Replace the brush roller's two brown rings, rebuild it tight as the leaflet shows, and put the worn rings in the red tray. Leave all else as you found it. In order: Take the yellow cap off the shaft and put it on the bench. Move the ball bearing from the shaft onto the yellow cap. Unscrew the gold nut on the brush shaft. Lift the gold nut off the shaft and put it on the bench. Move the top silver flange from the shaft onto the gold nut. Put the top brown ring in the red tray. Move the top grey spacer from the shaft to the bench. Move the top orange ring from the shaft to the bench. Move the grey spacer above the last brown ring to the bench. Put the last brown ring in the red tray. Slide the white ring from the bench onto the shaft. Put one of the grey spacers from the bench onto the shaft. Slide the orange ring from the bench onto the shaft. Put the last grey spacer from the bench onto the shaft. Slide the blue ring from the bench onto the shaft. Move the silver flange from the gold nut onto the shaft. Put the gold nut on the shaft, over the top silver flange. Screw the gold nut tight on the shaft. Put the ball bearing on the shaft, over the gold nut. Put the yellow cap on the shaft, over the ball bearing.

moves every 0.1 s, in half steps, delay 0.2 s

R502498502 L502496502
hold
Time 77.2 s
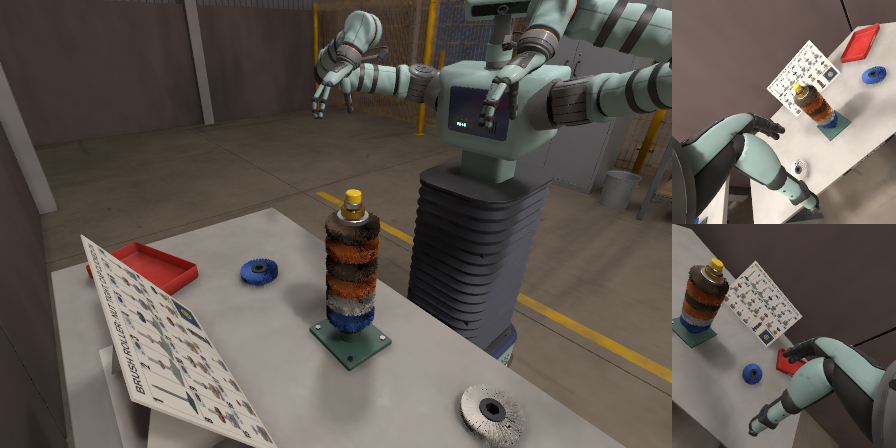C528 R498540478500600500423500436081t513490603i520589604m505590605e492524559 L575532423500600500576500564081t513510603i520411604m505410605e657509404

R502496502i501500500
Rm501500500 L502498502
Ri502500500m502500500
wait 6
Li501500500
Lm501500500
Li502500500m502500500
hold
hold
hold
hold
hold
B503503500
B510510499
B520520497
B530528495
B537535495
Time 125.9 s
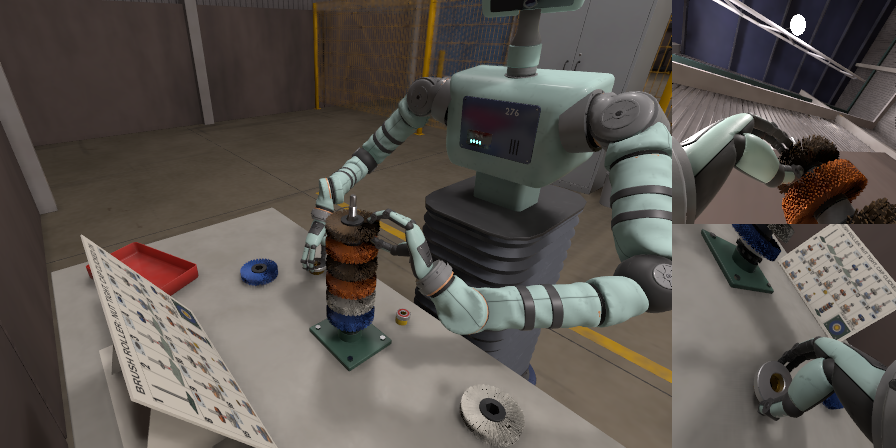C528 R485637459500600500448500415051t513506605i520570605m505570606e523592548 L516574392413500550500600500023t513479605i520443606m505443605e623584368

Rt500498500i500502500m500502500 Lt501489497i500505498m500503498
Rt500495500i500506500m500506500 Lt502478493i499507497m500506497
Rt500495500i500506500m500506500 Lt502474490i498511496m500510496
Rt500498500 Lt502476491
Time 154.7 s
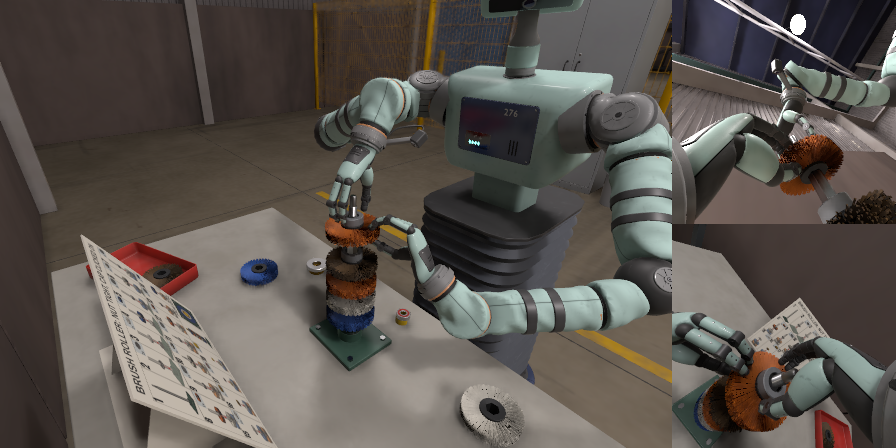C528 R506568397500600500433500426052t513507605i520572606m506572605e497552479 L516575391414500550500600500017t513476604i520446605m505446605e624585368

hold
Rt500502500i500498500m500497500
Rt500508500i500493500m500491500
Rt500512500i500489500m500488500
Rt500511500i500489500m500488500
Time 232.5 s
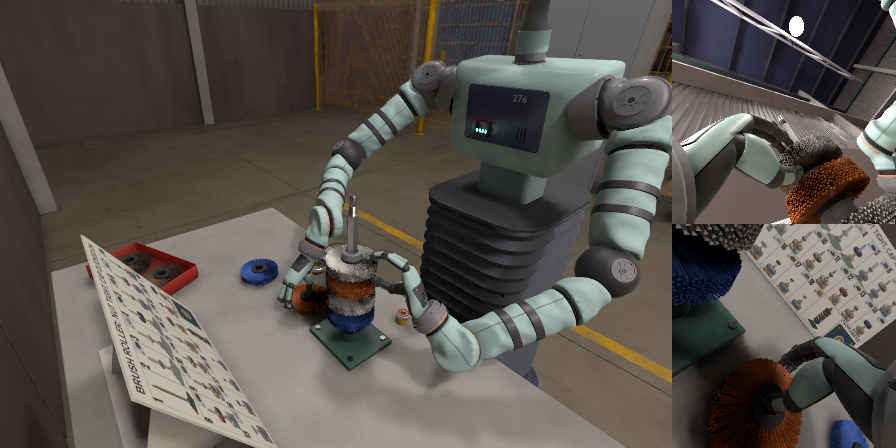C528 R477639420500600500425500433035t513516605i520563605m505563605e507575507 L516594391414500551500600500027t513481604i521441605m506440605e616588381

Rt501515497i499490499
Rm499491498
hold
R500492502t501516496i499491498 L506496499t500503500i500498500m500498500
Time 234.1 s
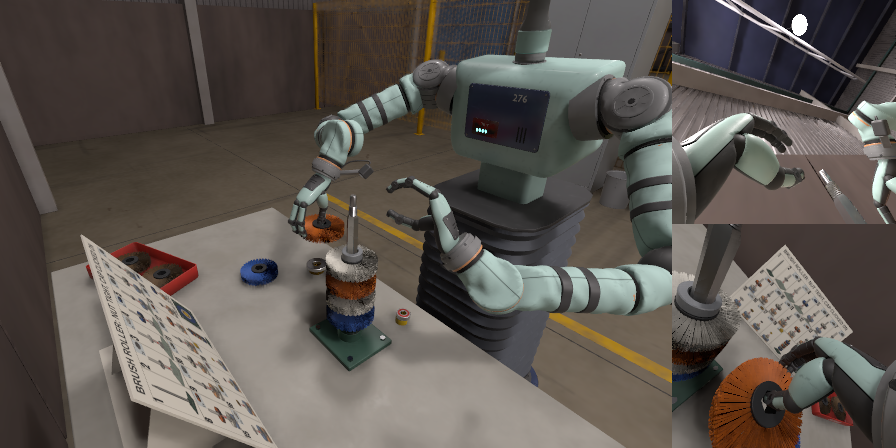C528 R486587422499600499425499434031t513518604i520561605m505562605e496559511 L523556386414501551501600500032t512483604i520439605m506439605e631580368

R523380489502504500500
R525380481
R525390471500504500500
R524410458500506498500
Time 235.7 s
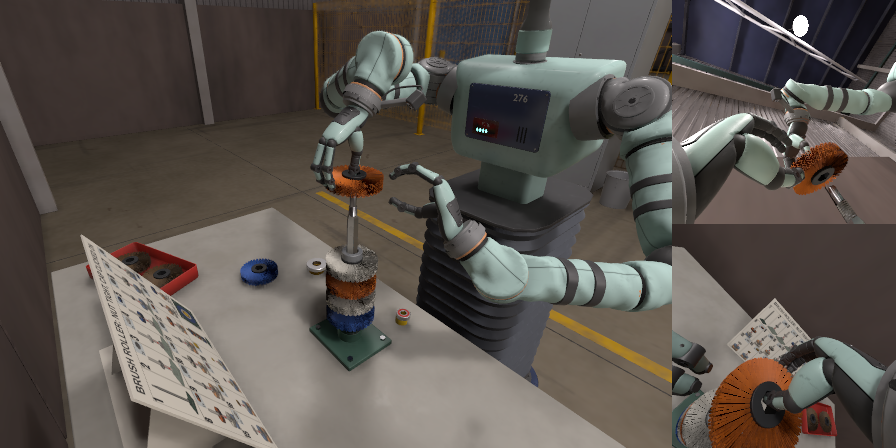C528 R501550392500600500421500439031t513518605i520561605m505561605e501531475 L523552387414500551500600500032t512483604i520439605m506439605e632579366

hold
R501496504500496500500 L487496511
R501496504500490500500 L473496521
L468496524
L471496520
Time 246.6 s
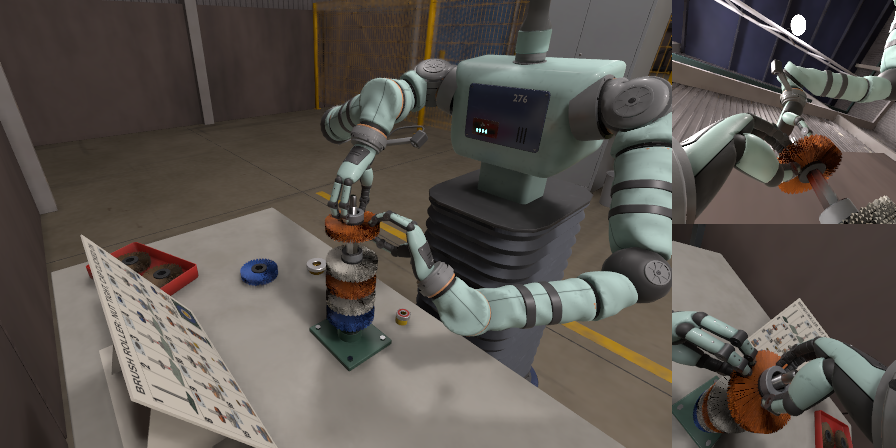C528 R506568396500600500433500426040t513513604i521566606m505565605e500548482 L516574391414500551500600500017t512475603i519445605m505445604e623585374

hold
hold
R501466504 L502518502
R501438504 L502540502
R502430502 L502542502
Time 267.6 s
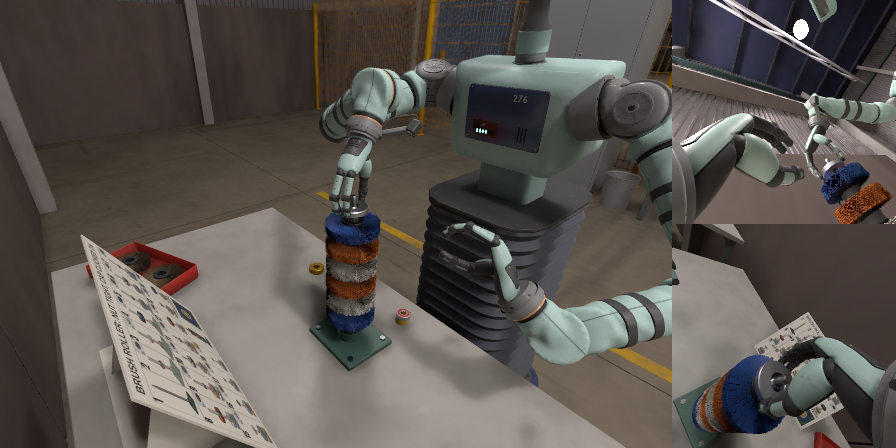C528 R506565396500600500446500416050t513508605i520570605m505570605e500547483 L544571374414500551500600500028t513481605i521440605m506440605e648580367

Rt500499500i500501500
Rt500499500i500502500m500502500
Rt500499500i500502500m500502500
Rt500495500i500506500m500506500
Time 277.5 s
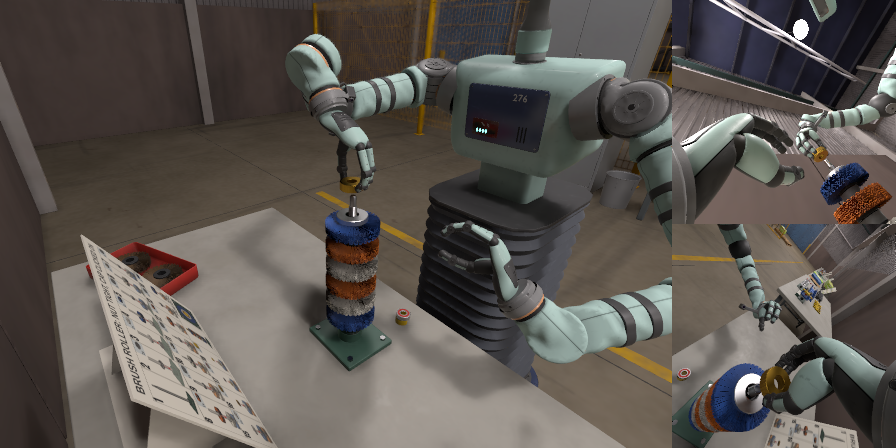C528 R506553396500600500558500419034t512515605i521561605m506562605e498536480 L543571375414500551500600500028t513481605i521440605m506440605e648579367

Rt503525493i497487497m500487496
hold
hold
hold
R501496504
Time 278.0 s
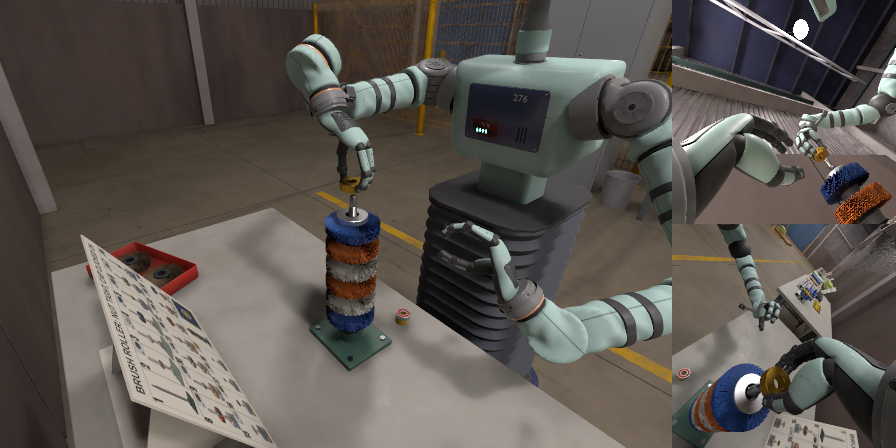C528 R506553396500600500558500418034t512515605i520561605m506562605e498536480 L543571375414500551500600500028t513481605i521440605m506440605e648579367

R501496506
hold
hold
hold
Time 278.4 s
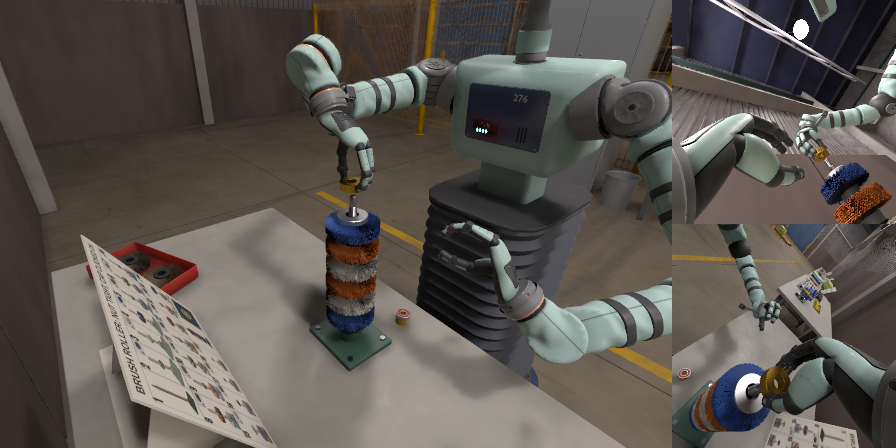C528 R506553396500600500558500418034t513515605i520561605m506562605e498536481 L543571375414500551500600500028t513481605i521440605m506440605e648579367

R503500503
R503504503
R503508503
R502510502
R502512502
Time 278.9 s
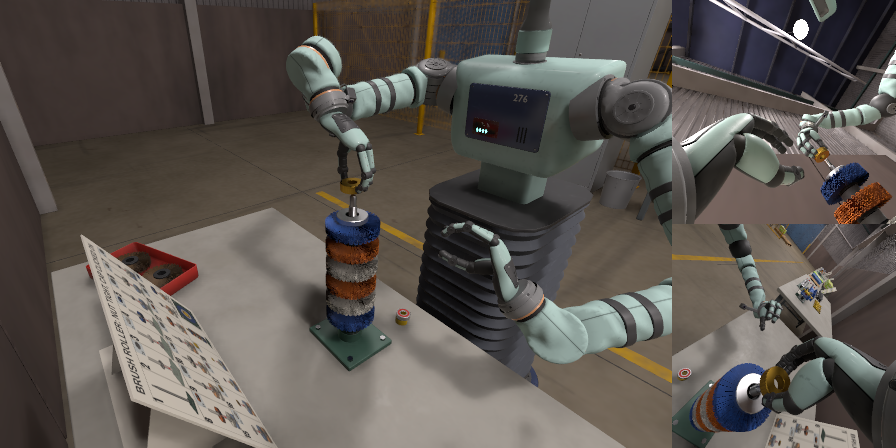C528 R506554396500600500558500418034t513515605i520561605m506562605e498537481 L543571375414500551500600500028t513481605i521440605m506440605e648579367

R501512504
R501506504
hold
hold
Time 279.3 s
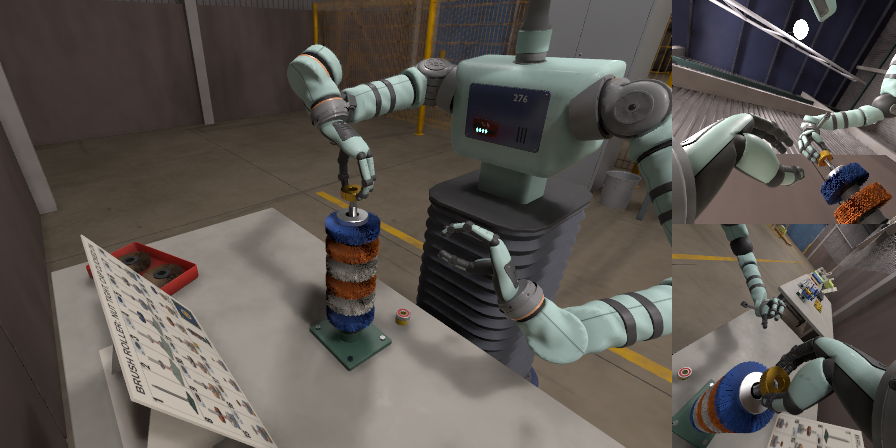C528 R507557396500600500558500419034t513515605i520561605m506562605e498539481 L543571375414500551500600500028t513481605i521440605m506440605e648579367

R502502502500516500500
R500510502500534500500
R501514504500540502500
R501514504498542502500
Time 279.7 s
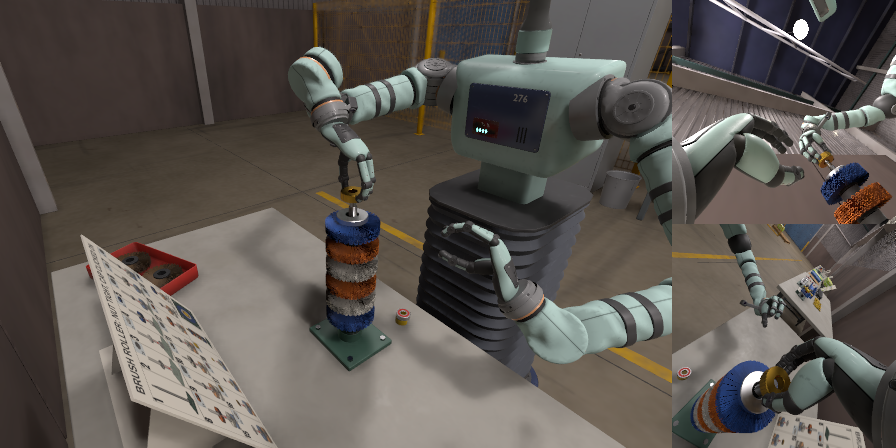C528 R506558396500600500554500416034t513515605i520561605m506562605e498539482 L543571375414500551500600500028t513481605i521440605m506440605e648579367

R501512504498542500500e496516516
R502512502500544498500
R500506502500562500500
R500502502500580500500
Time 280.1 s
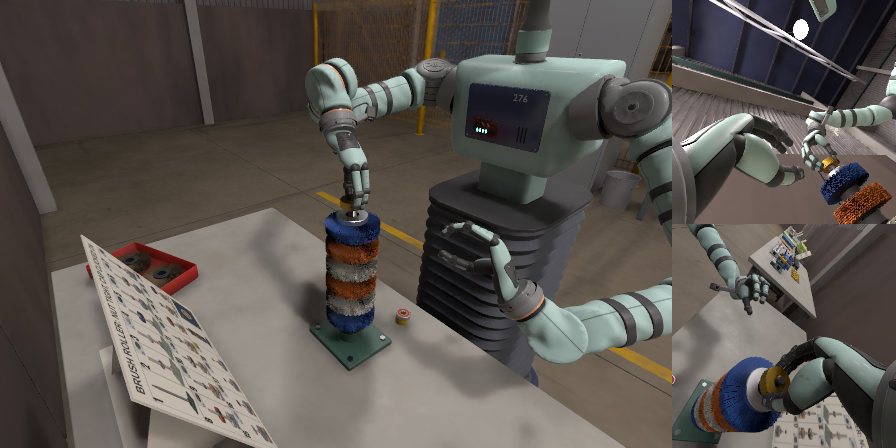C528 R506562396500600500525500403034t513515605i520561605m506562605e496542487 L543571375414500551500600500028t513481605i521440605m506440605e648579367

R500498502500590500500e498478489
R499498504500592500500
R500498502500592500500
R500498502500586500500
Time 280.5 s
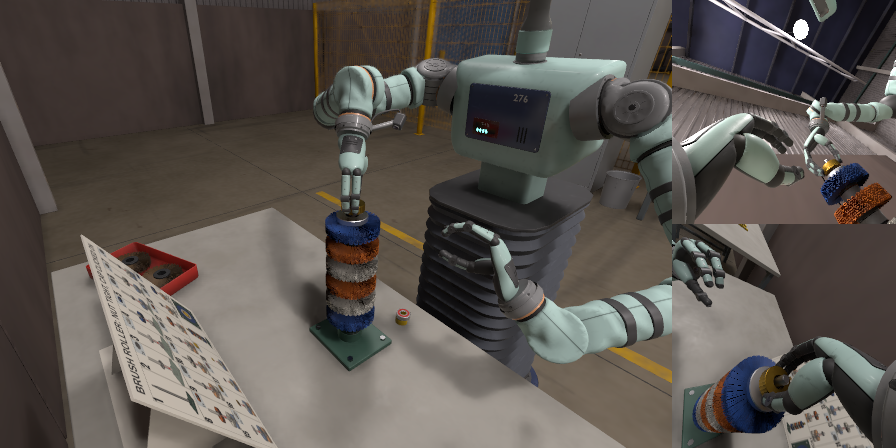C528 R506563396500600500469500405034t514515605i520561606m506562605e495540488 L544571375414500551500600500028t513481605i521440605m506440605e648580367

R501498504500554500500
hold
R499498504500502500500
hold
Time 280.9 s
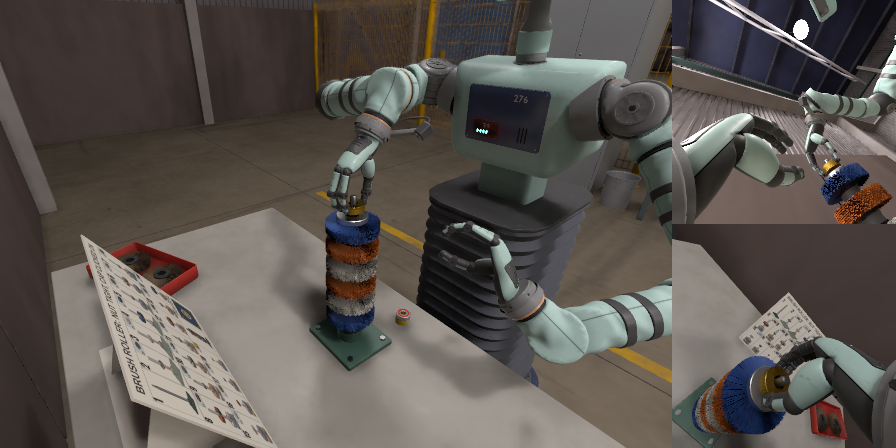C528 R506563396500600500422500437034t513515605i520561606m506562605e497532481 L544571375414500551500600500028t513481605i521440605m506440605e648580367

hold
Rt501519496i499490498m499491497
R501500504t500507499i500497499m500497499
Rt500499500i500501500m500501500
Rt500499500i499501500
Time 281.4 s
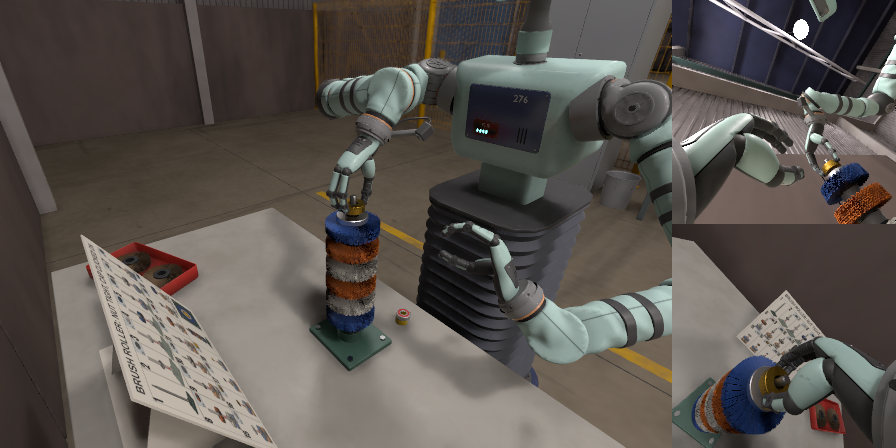C528 R506563396500600500422500438035t513514605i520561606m506562605e498532480 L544571375414500551500600500028t513481605i521440605m506440605e648580367

Rt500498500i499502500m500501500
Rt500498500i500502500m500502500
Rt500495500i500506500m500506500
R502496502t500491500i500510500m500511500
Rt500491500i500511500m500510500
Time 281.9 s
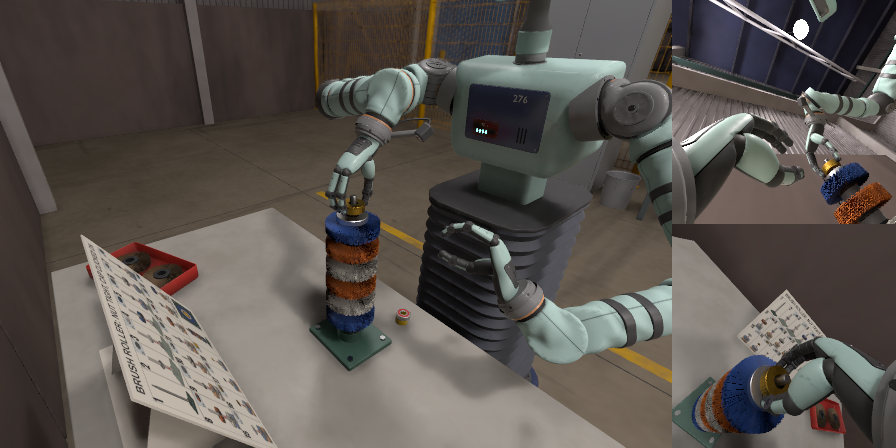C528 R506564396500600500422500438041t513511605i520565606m506565605e498532480 L543571375414500551500600500028t513481605i521440605m506440605e648580367

hold
Rt500498500
hold
R498496502
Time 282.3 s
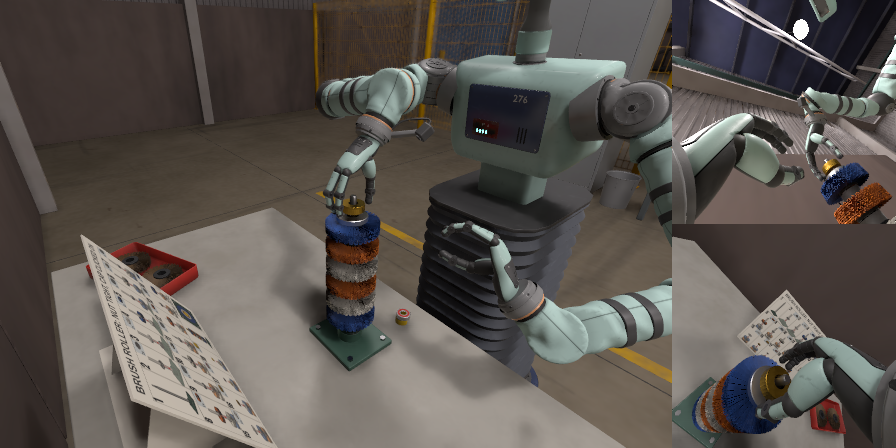C528 R506564396500600500422500437061t513502605i520576606m506576605e498532480 L543571375414500551500600500028t513481605i521440605m506440605e648580367

R484496490
R474498480
R483498476500496500500
R497496475498492500500
R498498473498490502500t500509501
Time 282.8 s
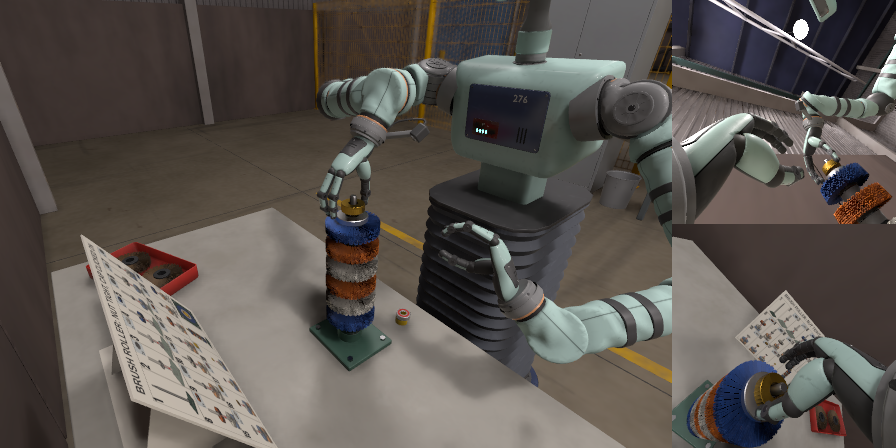C528 R503564394500600500422500437065t513498604i520576606m506576605e498532479 L544571375414500551500600500028t513481605i521440605m506440605e648580367

R487498475500488502500t500511501
R480498481500488500500t497513501
R473498492498488500500t494514501
R472498504498488502500t491513500
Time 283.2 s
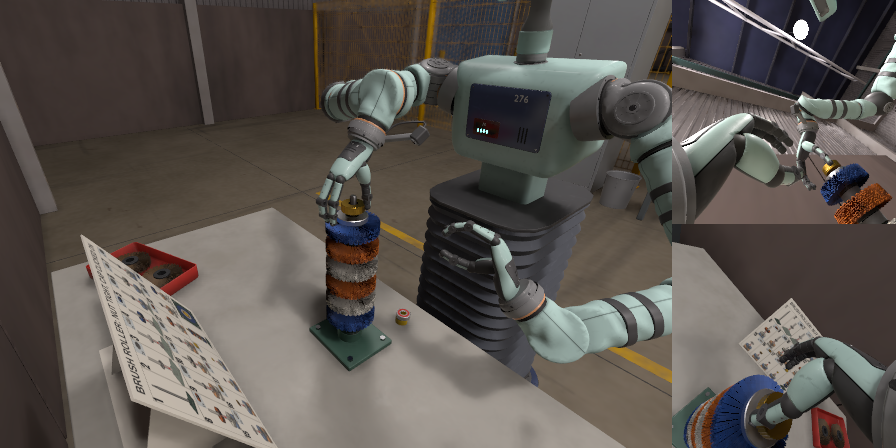C528 R503564388500600500427500432069t518495604i520576606m506576605e501533475 L544571375414500551500600500028t513481605i521440605m506440605e648580367

R474498515500488502500t489510500
R480500524500486500500
R489500530498486500500t486498500
R504498530498486502500t489492500
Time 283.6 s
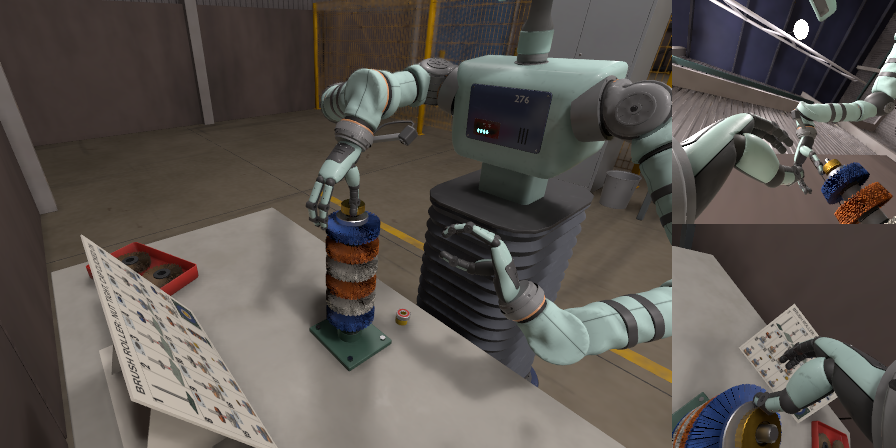C528 R498564386500600500432500426052t520512604i520576606m506576605e500534476 L544571374414500551500600500028t513481605i521440605m506440605e648580367

R515498526500488502500t492488500
R524498520500488500500t497485500
R532498513500488500500t502485499
R533498501500488500500t505487499
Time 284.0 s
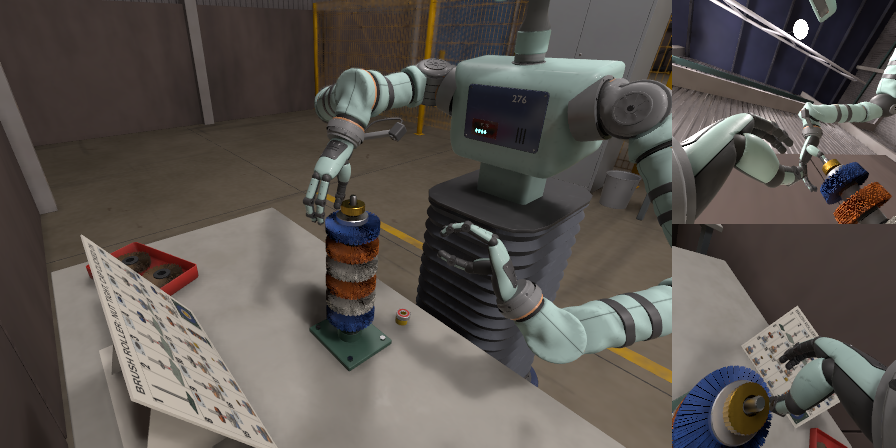C528 R497564391500600500439500420049t505514604i520576606m506576605e497535482 L543571375414500551500600500028t513481605i521440605m506440605e648580367

R533498491500488498500t509490500
R529496482500488498500t512495501
R520496476500490500500t515500502 L502498500
R509496471500490500500t516505502
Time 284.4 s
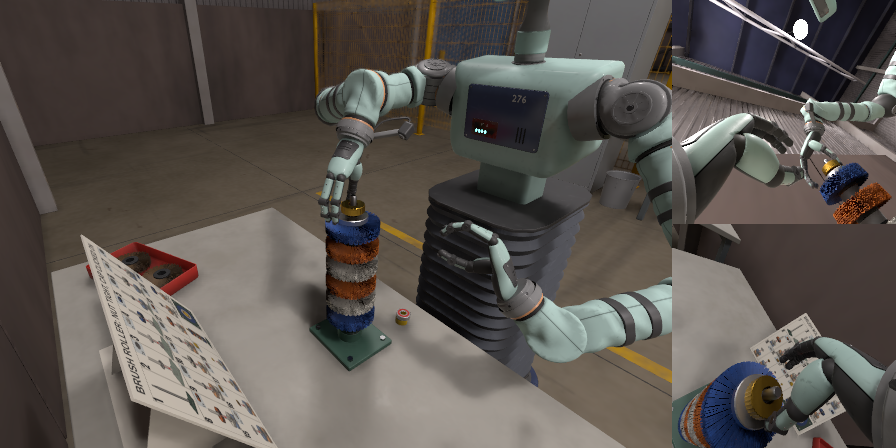C528 R503564392500600500447500415067t500497602i520576606m506576605e497536482 L543571375414500551500600500028t513481605i521440605m506440605e648580367

R499496469500490500500t512510502
R485498474500490500500t504513501
R479500485498488500500t499512500
R475498501498488500500t494510500
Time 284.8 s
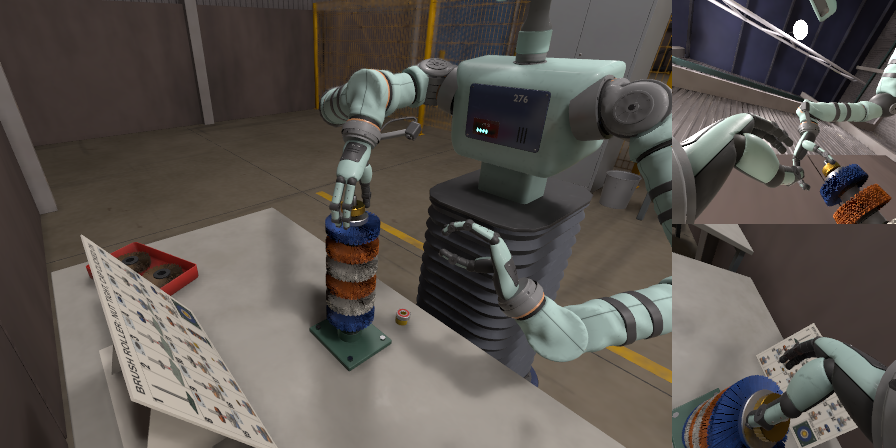C528 R506564387500600500454500411070t520493603i520576606m506576605e499537478 L544571375414500551500600500028t513481605i521440605m506440605e648580367

R474496515498488502500t492507500
R481498522500488502500t489502501
R489500528500486500500t487496501
R499500533500486500500t486489501
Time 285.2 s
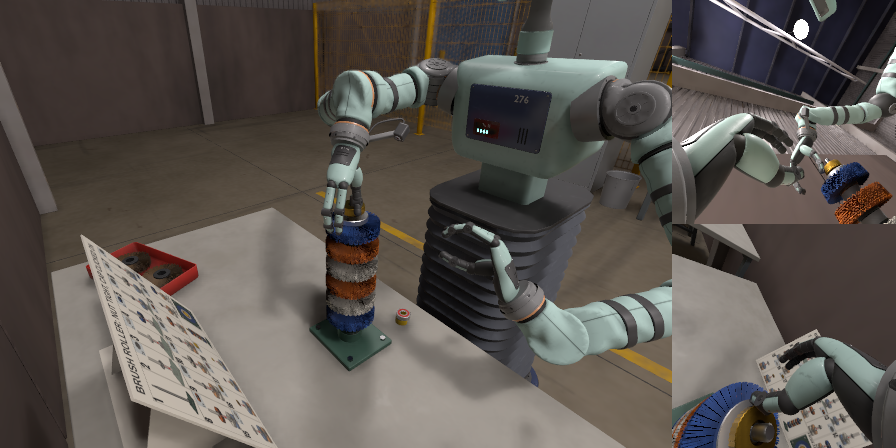C528 R501564384500600500462500408053t526511603i520576606m506576605e499537478 L544571374414500551500600500028t513481605i521440605m506440605e648580367

R509502535500488500500t486482501
R520502529500488500500t490475501
R530502521500486500500t498472500
R537500508498488500500t504477498
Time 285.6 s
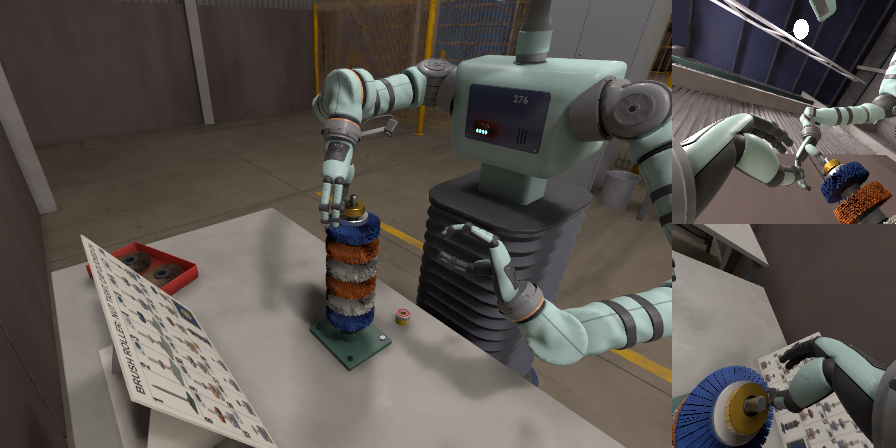C528 R500564389500600500470500405042t508521603i520576606m506576605e497538483 L543572375414500551500600500028t513481605i521440605m506440605e648580367

R536498496498488500500t508487499
R526498483500488500500t509495500
R517498477500490500500t509501501
R507498477500490500500t508506502
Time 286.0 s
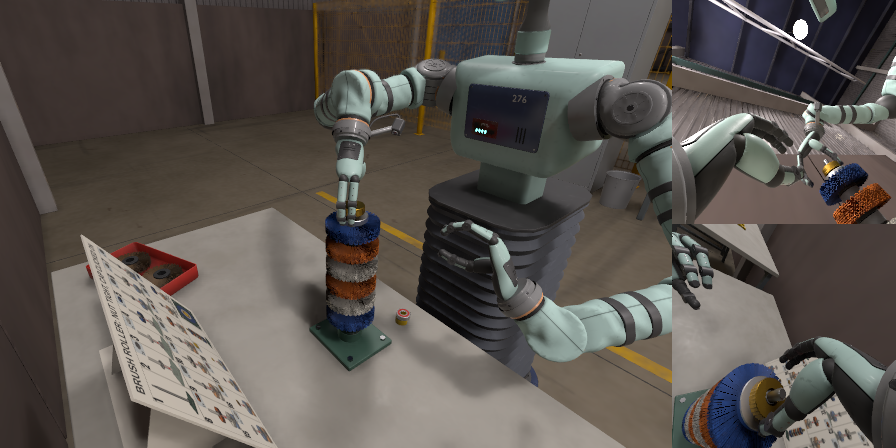C528 R506564391500600499479499402072t505491602i520576606m506576605e497539484 L544571375414500551500600500028t513481605i521440605m506440605e648580367

R501498478500490500500t504511502
R497500485500492500500t499513501
Rt495514501
Rt494511500
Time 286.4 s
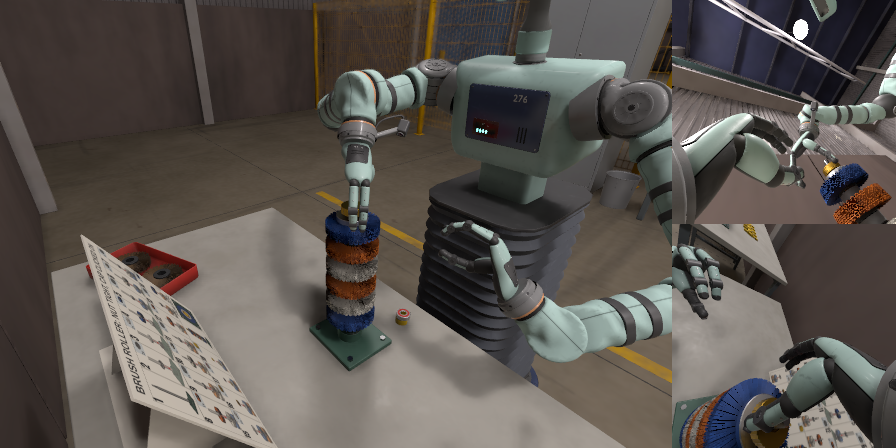C528 R509564386500600500487500401074t520490603i520576606m506576605e499539479 L544571375414500551500600500028t513481605i521440605m506440605e648580367

Rt492509500
Rt491507500
Rt489504500
R493498503t488502500
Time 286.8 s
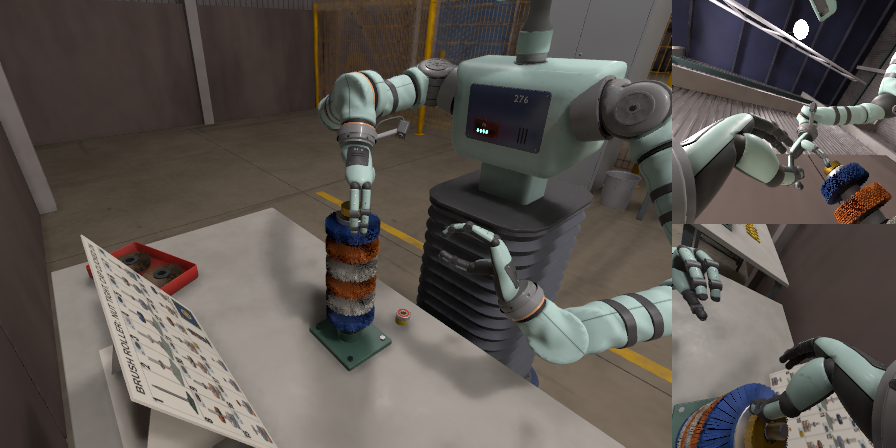C528 R509564385500600500488500401060t522503603i520576606m506576605e500539478 L544571375414500551500600500028t513481605i521440605m506440605e648580367

R486498499500494500500t486501500
R478498497500490500500t485499500
R473498502498488502500t483497500
R473498512498488502500t485493499
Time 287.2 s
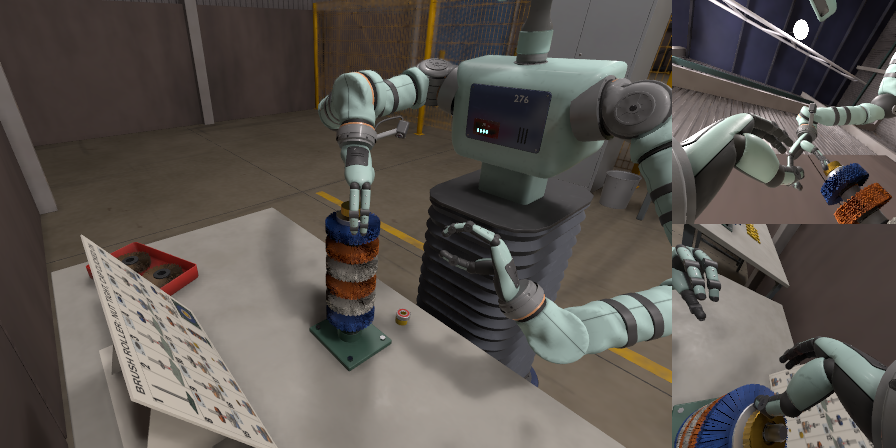C528 R508564384501600500490500401055t520509604i520576606m506576605e500539478 L544571375414500551500600500028t513481605i521440605m506440605e648580367

R478500524500486500500t489489499
R487498530500488500500t495487499
R501498531500488500500t500487500
R512498527500488500500t503492500
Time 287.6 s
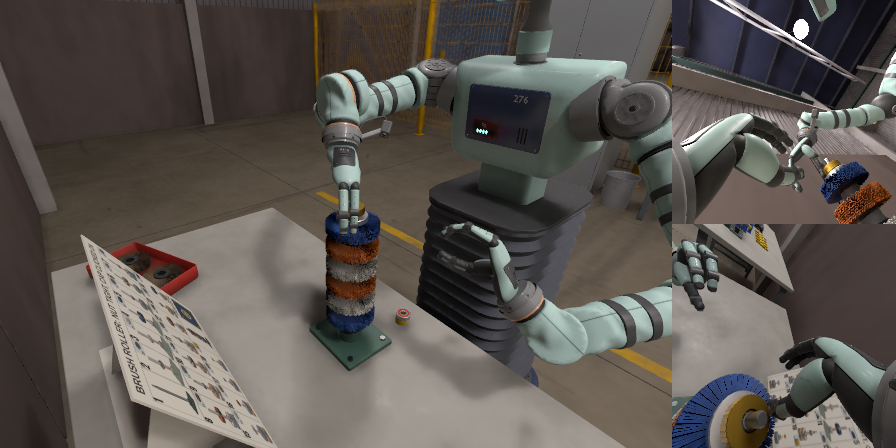C528 R504564384500600500497500400051t505512604i520576606m506576605e499540479 L543571375414500551500600500028t513481605i521440605m506440605e648580367

R518498520500488500500t506495500
R523498515500488500500t508498501
R529498509500490500500t511501501
R531496499500490500500t512503502
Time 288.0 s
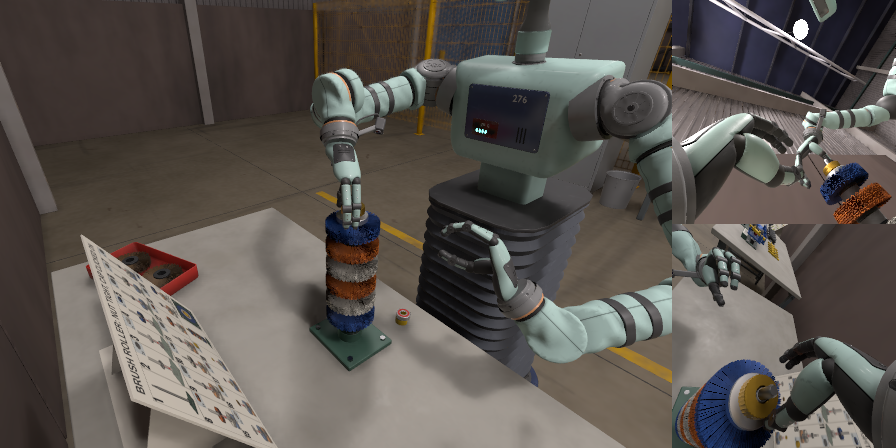C528 R505565390500600500508500400066t502498603i520576606m506576605e498541483 L543571375414500551500600500028t513481605i521440605m506440605e648580367

R530496486500488500500t513506502
R526496477500488500500t512509502
R515498471500490500500t506513501
R501500469500490500500t500514501
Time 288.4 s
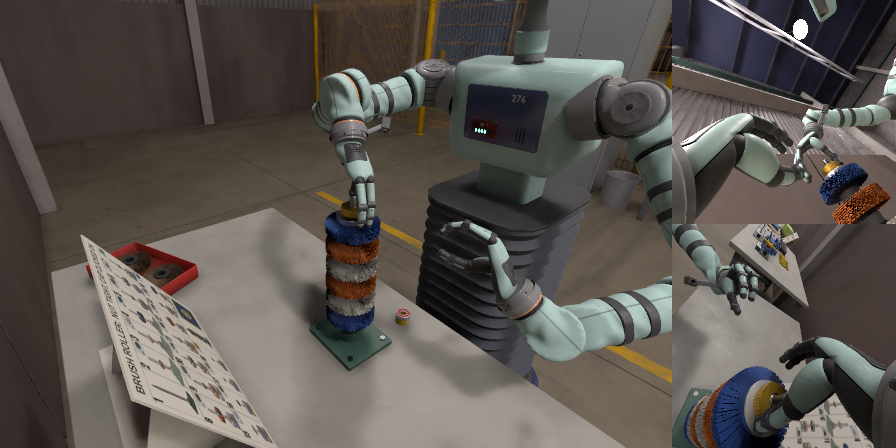C528 R510565391500600500516500401072t512492603i520576606m506576605e498542483 L543571376414500551500600500028t513481605i521440605m506440605e648580367

R489500477500488500500t497513501
R480500487500488500500t495510501
R473500500498488500500t491506500
R473500510498488500500t489500500
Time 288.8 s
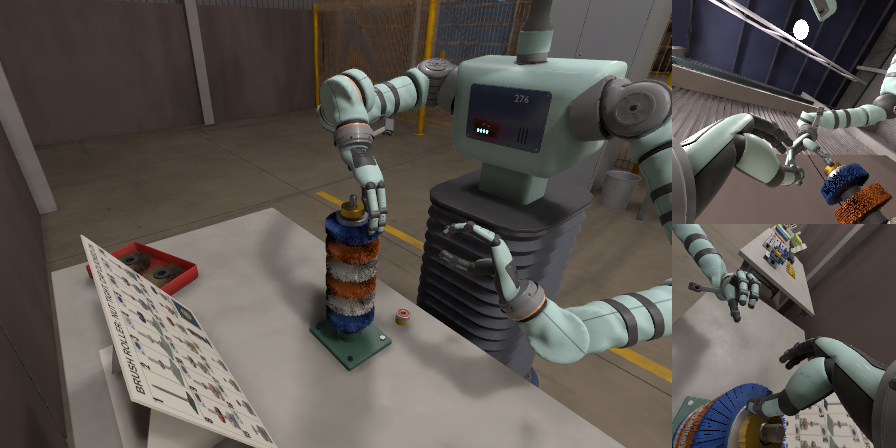C528 R512565385500600500524500403060t526503604i520576606m506576605e501541477 L544571375414500551500600500028t513481605i521440605m506440605e648580367

R477500519500488502500t488494500
R482500527500488502500t486488501
R491500533500488500500t487482500
R500502537500488500500t492477500
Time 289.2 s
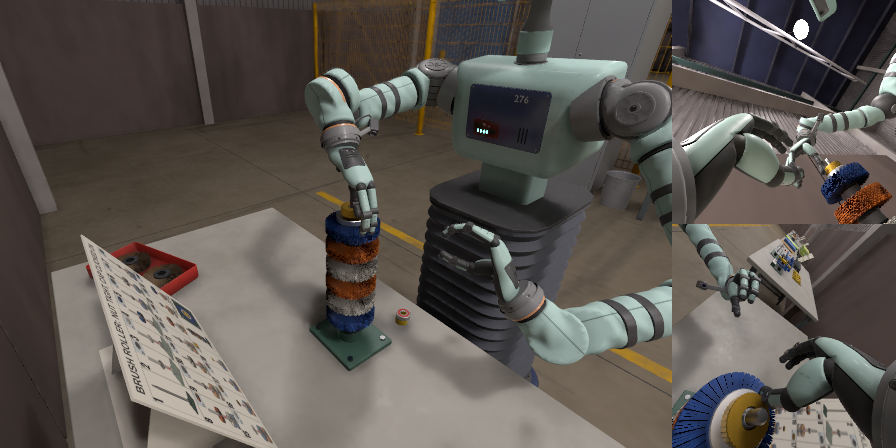C528 R508565385500600500533500405044t519520603i520576606m506576605e501541476 L544571374414500551500600500028t513481605i521440605m506440605e648580367

R513502534500490500500t500475500
R525498526500490500500t505480499
R534496514500488500500t510489500
R534498502500488500500t512496501
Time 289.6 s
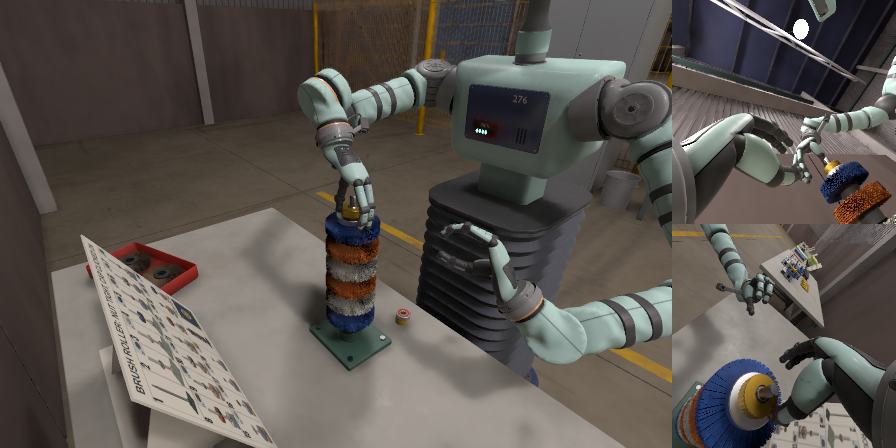C528 R507565390500600500541500409060t499503602i520576606m506576605e499542481 L543571375414500551500600500028t513481605i521440605m506440605e648580367

R527498490500490498500t512502502
R526498483500490498500t511508502
R536498488t505512502
R539498501t499512501
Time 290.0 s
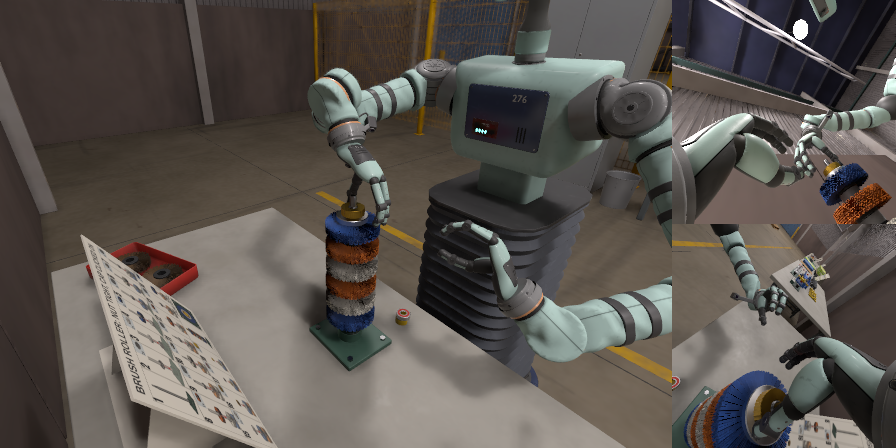C528 R512565392500600500548500412075t509489602i520576606m506576605e500543480 L543571375414500551500600500028t513481605i521440605m506440605e648580367

R514498528t497508501
R485498548t496504501
R463496545
R453496528500500500500t497504500i500498500m500497500
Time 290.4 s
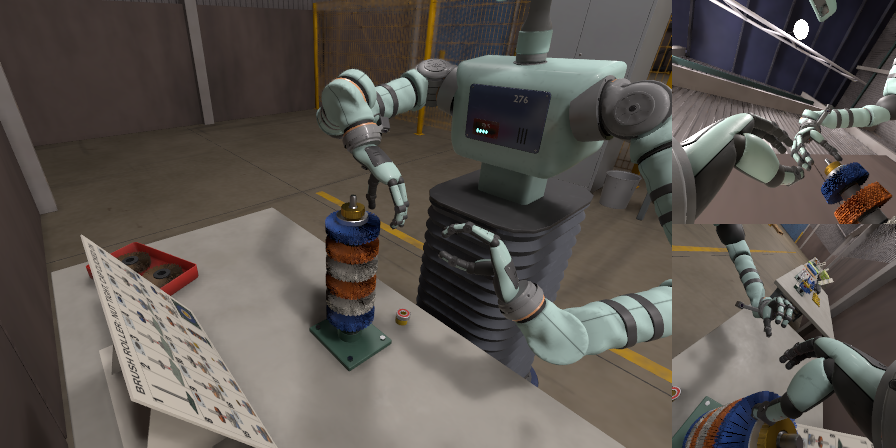C528 R519565392500600500551500414063t517501604i520576606m506576605e500544480 L544571374414500551500600500028t513481605i521440605m506440605e648580367

R452496505i500496500
R457496492t499500500i500501500m499500500
R475496492t500507500i500497500m499496499
R492496500t500501500i500498500m500499500
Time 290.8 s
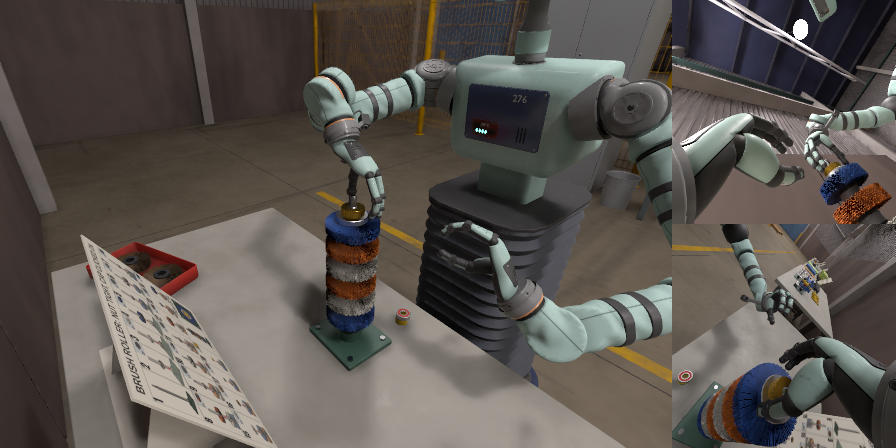C528 R509565398500600500551500414057t513505605i520575606m506574605e497544485 L543571375414500551500600500028t513481605i521440605m506440605e648580367

Rt500507500m500497500
R501496504t500498500m500501500
Rt500502500i500498500m500497500
Rt500506500i500493500m500492500
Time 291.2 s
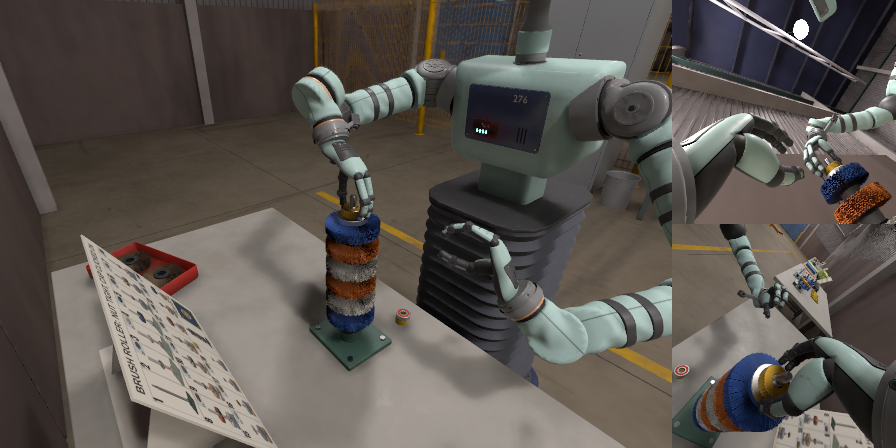C528 R506565396500600500551500414051t513508605i520573606m505572605e497543485 L543571375414500551500600500028t513481605i521440605m506440605e648580367

Rt500511500i500489500m500488500
Rt500511500i500489500m500488500
Rt500501500i500497500m500498500
Rt501515496i499495498m500494497
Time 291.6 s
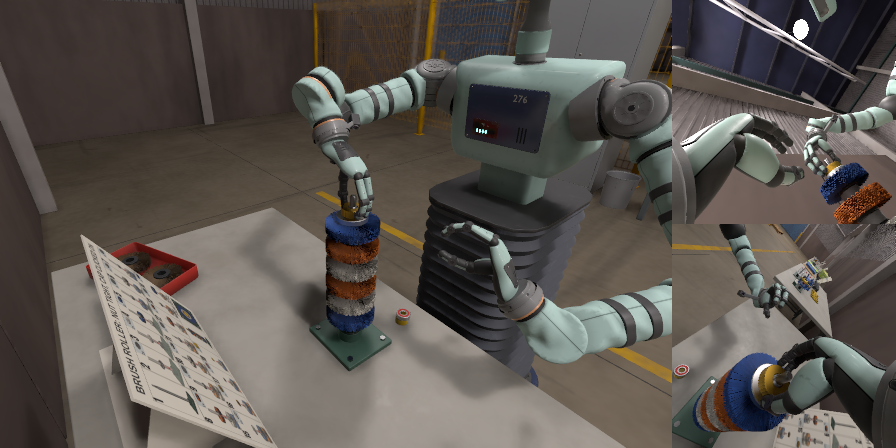C528 R506565396500600500551500414039t513514605i520566606m505565605e498543484 L543571375414500551500600500028t513481605i521440605m506440605e648580367

Rt503530490i498487497m500487495
Rt504539484i498482495m499483493
Rt503537485
Rt504538484i498479494m500480492
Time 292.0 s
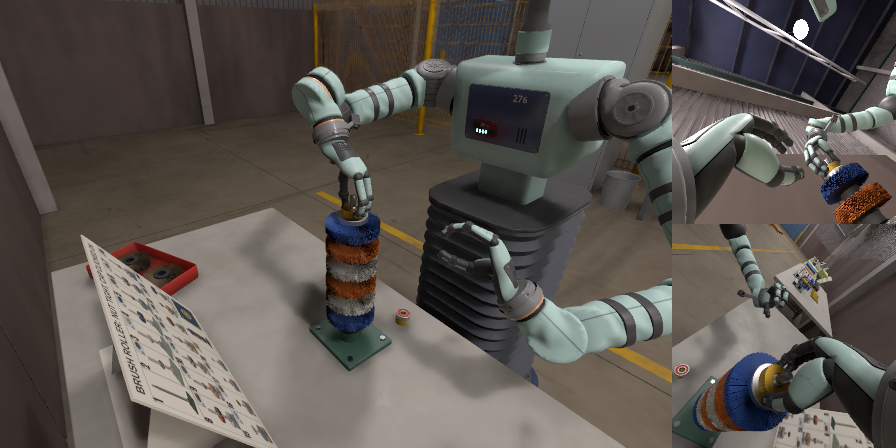C528 R506565397500600500551500414034t513516604i520563605m505563605e498543484 L543571375414500551500600500028t513481605i521440605m506440605e648580367

hold
hold
hold
R502496502500516500500
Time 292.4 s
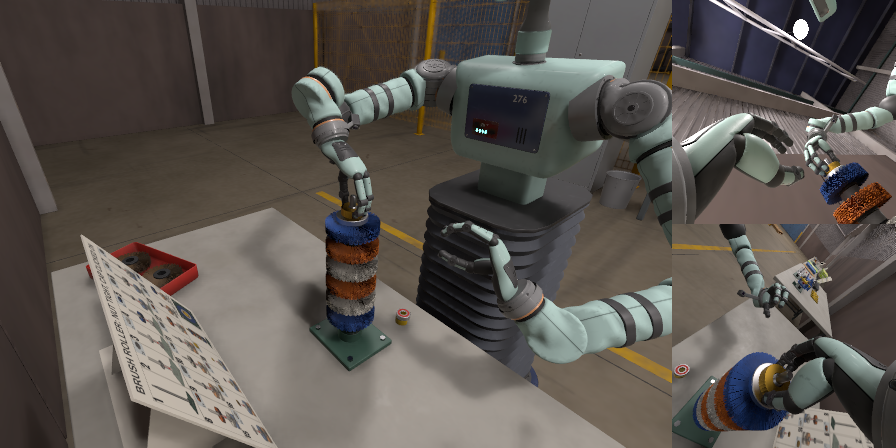C528 R506565397500600500551500414033t513517604i521563605m505562605e498543485 L543571375414500551500600500028t513481605i521440605m506440605e648580367

R502496502500530500500
R502496502498536500500e497506514
R502496502498538500500
R502496502500538500500
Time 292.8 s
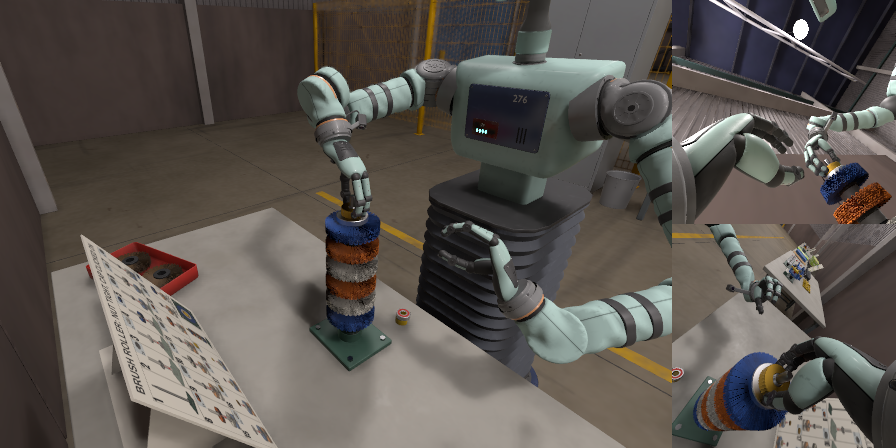C528 R506565397500600500537500407033t513517605i522563605m506562605e497543486 L543571375414500551500600500028t513481605i521440605m506440605e648580367

R502496502500536500500
R502496502500536500500
R502496502500536500500
R502496502500536500500
